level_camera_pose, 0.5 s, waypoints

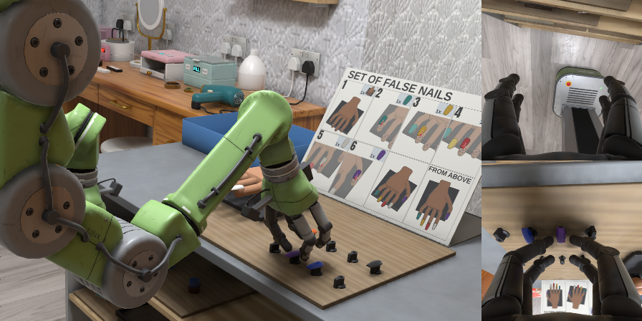R 136 450 1012, 33 91 26, -64 1 77, 23, tips 18 -20 146, 18 20 147, -18 20 146, -18 -20 147. L -268 563 1135, -1 100 -1, 72 0 -69, 126, tips 18 74 147, 18 -74 147, -18 -74 147, -18 74 147. Base. Camera 1246, 2 29 96, 100 -7 0
R534612503533591526436501577023t500500500i500500500m500500500r500500500 L433641534499600499572500431126t500500500i500500500m500500500r500500500 B500500500

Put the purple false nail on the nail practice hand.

R534613503533591527436501577018t500504500i500495500m500496500r500506500
